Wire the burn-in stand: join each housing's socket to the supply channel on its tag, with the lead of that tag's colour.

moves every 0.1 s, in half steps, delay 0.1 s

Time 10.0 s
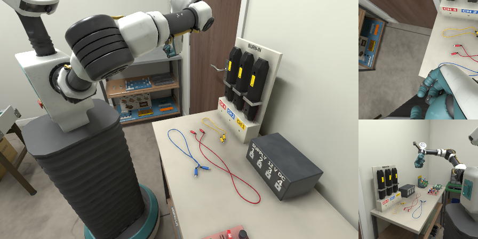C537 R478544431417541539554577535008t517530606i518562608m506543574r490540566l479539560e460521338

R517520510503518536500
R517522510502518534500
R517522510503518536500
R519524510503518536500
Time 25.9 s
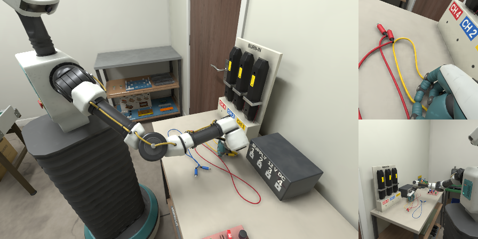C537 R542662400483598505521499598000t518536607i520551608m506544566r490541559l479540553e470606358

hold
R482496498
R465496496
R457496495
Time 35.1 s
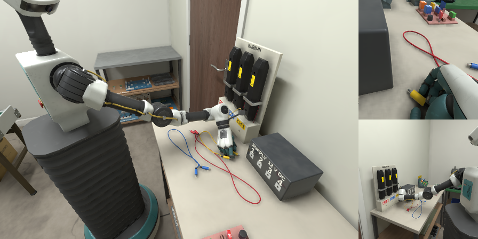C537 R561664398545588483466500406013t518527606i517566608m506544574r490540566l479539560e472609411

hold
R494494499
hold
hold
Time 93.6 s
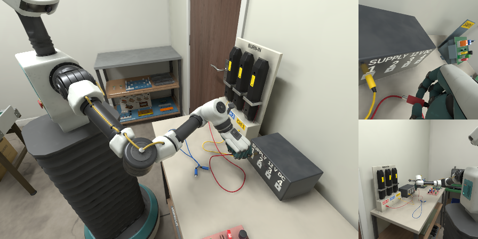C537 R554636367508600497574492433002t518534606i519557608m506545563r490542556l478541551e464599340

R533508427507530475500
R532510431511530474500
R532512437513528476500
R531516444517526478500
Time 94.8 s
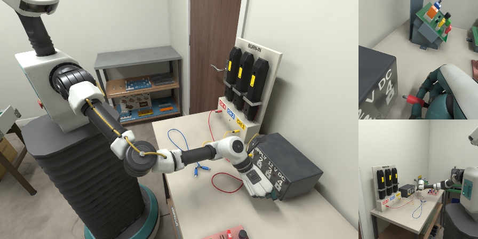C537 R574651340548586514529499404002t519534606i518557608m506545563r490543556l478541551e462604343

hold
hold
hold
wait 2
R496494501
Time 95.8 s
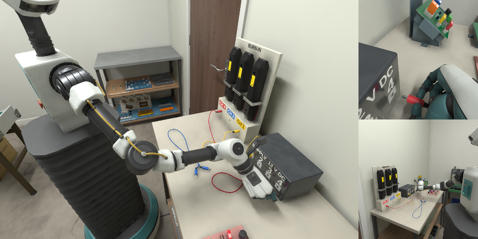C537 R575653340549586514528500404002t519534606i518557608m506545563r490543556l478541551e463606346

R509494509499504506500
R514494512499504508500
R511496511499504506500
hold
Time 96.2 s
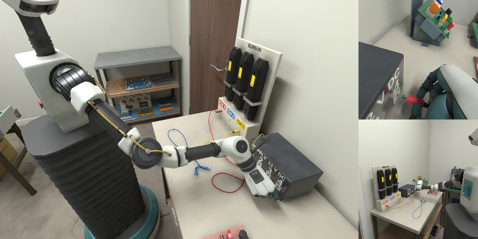C537 R577652342546588512526500403002t519534606i518557608m506545563r490543556l478541551e466608352

hold
R496496501498500500500
hold
hold
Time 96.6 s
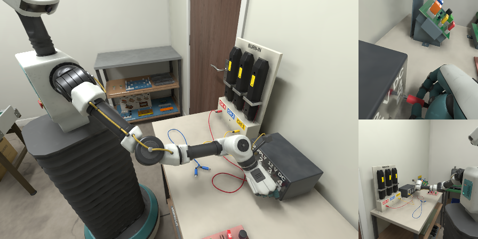C537 R578653342545588511525500403002t519534606i518557608m506545563r490543556l478541551e467608355

hold
R500494502
R502494502
R504494503t500507497
R504496503
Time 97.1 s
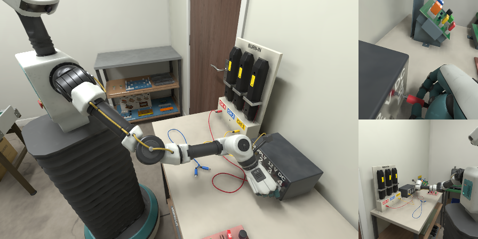C537 R578652342545588511525500403002t519534606i518557608m506545563r490543556l478541551e468608356

R504496503
R504494503
hold
hold
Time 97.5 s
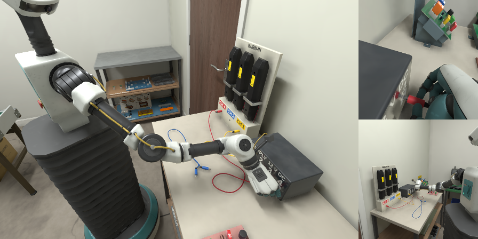C537 R580652342545588511525500403002t517534606i518557608m506545563r490543556l478541551e469608359

hold
Rt502508496i502490494
R501496504t503515493i504485490m500500501
Rt503518490i504482487
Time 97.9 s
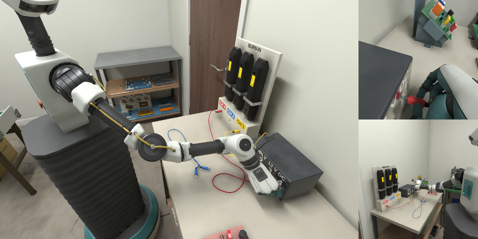C537 R580652342545588511525500403002t517534606i518557608m506545563r490543556l478541551e470608359

R503496508t503519489i504481486
R507496509
R509496511m500500499
R510494513
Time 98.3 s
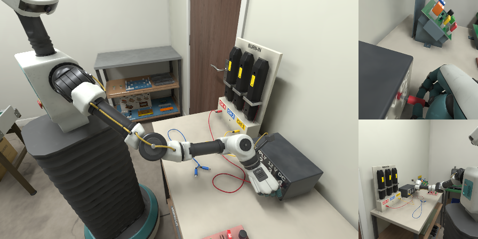C537 R580652342545588511525499403001t517535606i519557608m506545563r490543556l478541551e470608361

R510494513
R512494515
R512494517
R514494518
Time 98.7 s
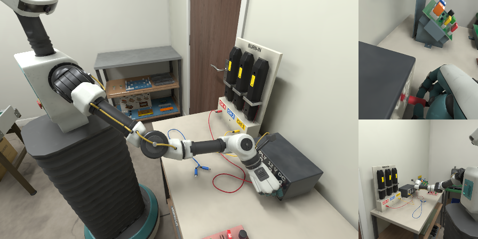C537 R581652343545589511524499403001t515535605i519557608m506545562r490543556l478541551e472608363

hold
hold
hold
hold
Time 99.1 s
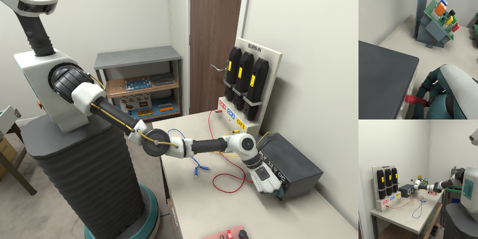C537 R582653343545589511524499403001t515535605i519557608m506545562r490543556l478541551e473607365

R499494508i504481487
R493494505t505517491i504481488
R490494503500500500500
R490494503t503516491i504483489
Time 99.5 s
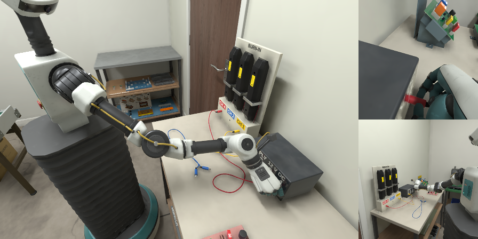C537 R582653343546588511525499403001t516536606i518557608m506545562r490543556l478541551e472608363

hold
Rt502515491
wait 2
R494494501
hold
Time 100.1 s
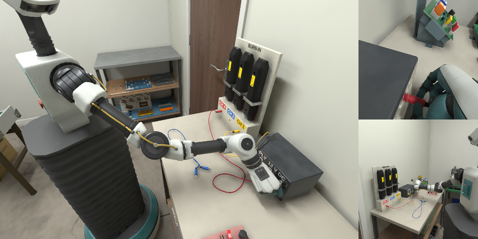C537 R582653343545589511524500403001t517536606i518557609m506545562r490543556l478541551e471608362

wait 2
Rt501509495i502489494
Rt500502499i500498499
Rt500498500i500502500
Rt500496500i500504500
Rt500493500i499509499m500499502r500499501l500499501
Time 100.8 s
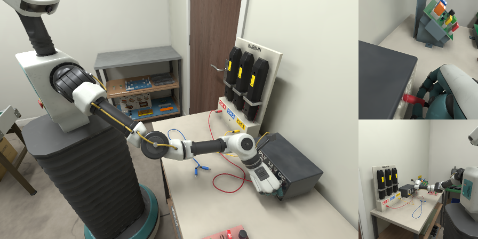C537 R581652343545588511524500403003t517534606i518559609m506545562r490543556l478541551e471608362

Rt500492502i499509499m500499506r500498504l501498503
Rt500496500i499505499l501498505
Ri500501500m500500506r500499507
Rt500501499i500499500m500500506
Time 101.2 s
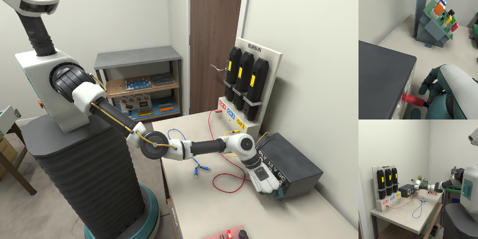C537 R581652343545589511524500403015t517527607i517568608m506544567r490541559l479539554e471608362

Rr500500504l500500502
Rm500500503r500500502
Rl500500502
Rr500500501
Rl501500502
hold
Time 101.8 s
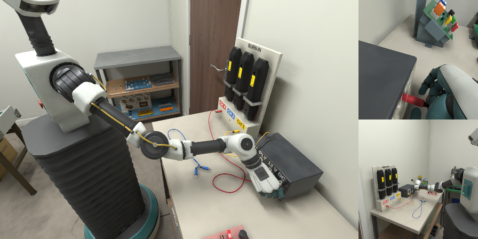C537 R581652343545588511524499403013t517528606i517567608m506544574r490540566l479539559e471608362

R496496502
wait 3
R486482498498496502500
R475468495493492505500
R467458496487486510500
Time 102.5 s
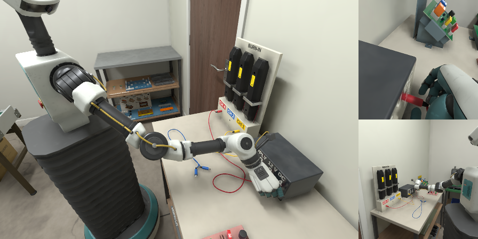C537 R580651343544589511526499403013t517528606i517567608m506544574r490540566l479539560e470608360

R464462501482480514500
R461466507478476519500
R455472514478476519500
R452476520478476519500
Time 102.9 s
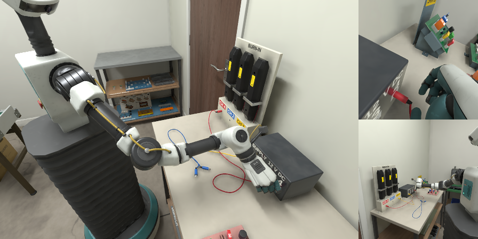C537 R573644343534594504540490409013t517528606i517567608m506544574r490540566l479539560e466605349

R450482522476474519500
R451488524476474519500
R451494528476476519500
R451496530478478519500
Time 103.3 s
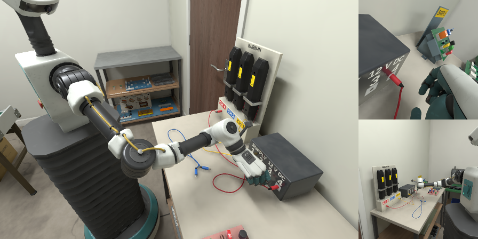C537 R563642347522597493557481420013t517528606i517567608m506544574r490540566l479539560e463599339

R452498532478476519500
R450500533476476519500
R448502533476476519500
R448504535476478519500
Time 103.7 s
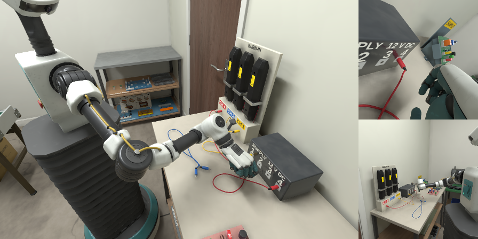C537 R552642353511597479572478434013t517528606i517567608m506544574r490540566l479539560e460597335

R448506535476478519500
R446510537476478519500
R446512537476478521500
R445514539476480521500
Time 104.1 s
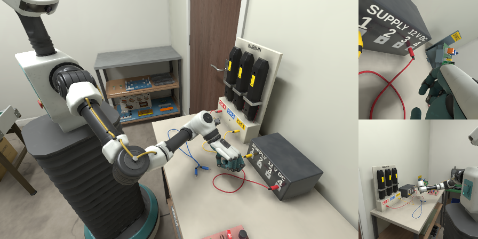C537 R541644359503593464584478450013t517528606i517567608m506544574r490540566l479539560e457603336

R445516541476480521500
R443518540475480521500
R441520542475480521500
R439522542475482521500
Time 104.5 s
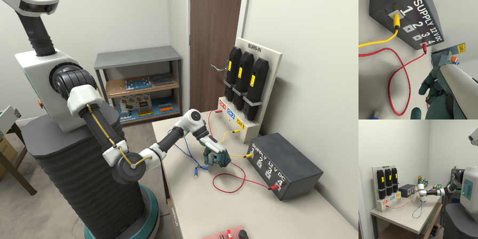C537 R530648366496585448593484466013t517528606i517567608m506544574r490540566l479539560e450618345

R439524542477482523500
R442522538478484521500
R448520535480486519500
R457516530486490516500
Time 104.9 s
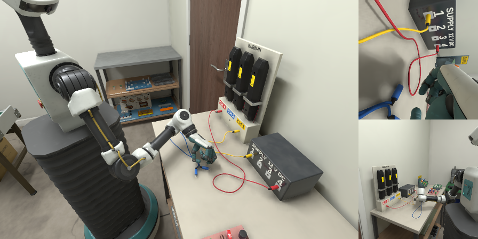C537 R518652374491575435598494480013t517528606i517567608m506544574r490540566l479539560e440631358

R467512522490492513500
R481506512
hold
hold
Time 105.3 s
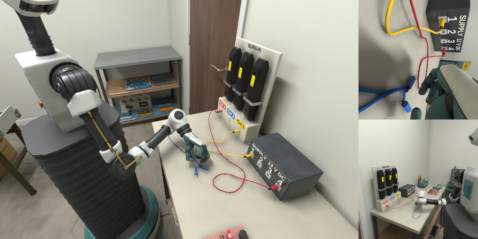C537 R512655377489570430599500485013t517528606i517567608m506544574r490540566l479539560e434637365

hold
R498496502498500500500
hold
R497502494500498500500
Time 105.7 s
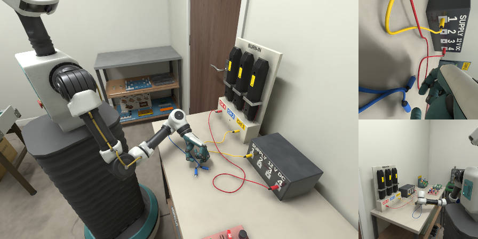C537 R512655377489570429599500485013t517528606i517567608m506544574r490540566l479539560e434637365

R493510479500494500500
R492518467500492500500
R492526469500490500500
R493526477500492500500
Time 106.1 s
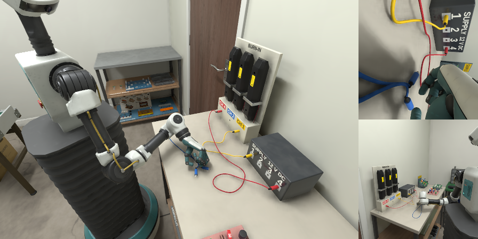C537 R511658373491570429599500489013t517528606i517567608m506544574r490540566l479539560e433635359

R495524489498494500500
R498514496498496500500
hold
R500498502500498498500
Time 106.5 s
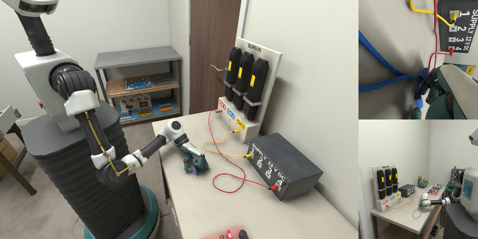C537 R511662370494569428600501493013t517528606i517567608m506544574r490540566l479539560e430634354

R500498502
hold
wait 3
R500498502
R502498502
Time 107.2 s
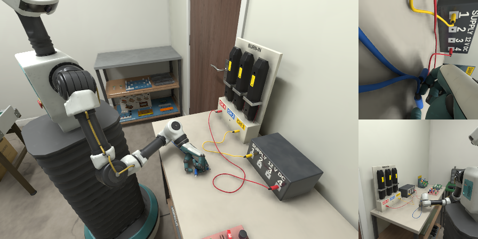C537 R511662370495569428600500493013t517528606i517567608m506544574r490540566l479539560e429634354

hold
R501498504
hold
R498498502
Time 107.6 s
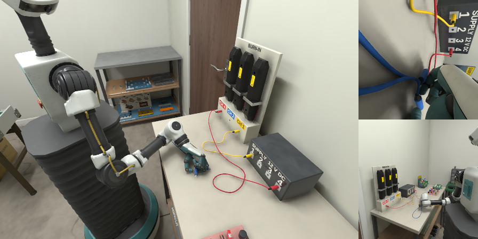C537 R511662370495569428600500493013t517528606i517567608m506544574r490540566l479539560e430634354

Ri500499500
hold
Rt501504500i501495500
R500498502t501505500i501495500
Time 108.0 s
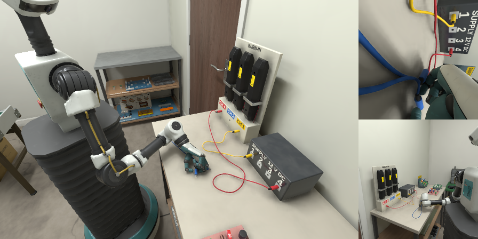C537 R511662370495569428600500493013t517528606i517566608m506544574r490540566l479539560e430634354

Ri501495500
R502498502i500495500
Ri501495500
Rt500502500i501495500
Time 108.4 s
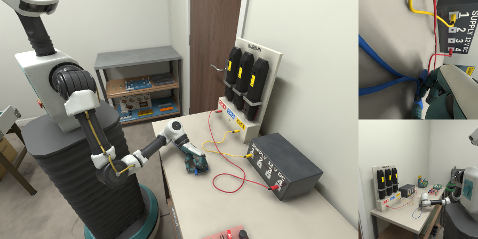C537 R512662370495569428600500493005t518533606i518560608m506544574r490540566l479539560e430634354

Rt500503500i501495500
Rt500499500i500499499
Rt500501499i500497498r500500499l500500499
Rt501505497i501494496m500500497r500500497l500500498
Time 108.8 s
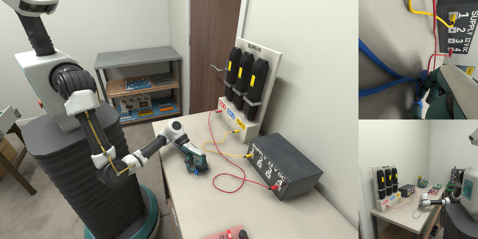C537 R512662370495569428600500493004t518533606i518558608m506544574r490540566l479539560e430634354

Rt501506497l501500497
Ri501494497m500500497r500500497
Rt500506497i501493496m500500497r500500497l501501497
Rt500507497i501492496m500500497r500500497
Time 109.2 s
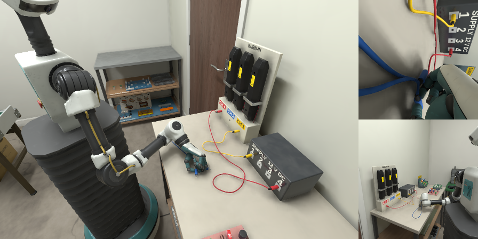C537 R512662370495569428600500493002t518534606i518558608m507544571r490540563l479539557e430634354

Rm500500497r500500497l500500498
Ri501493497m500500497r500500497l500500498
Rt501507497i502492496m500500497l500500498
Rm500500497r500501498l500501498
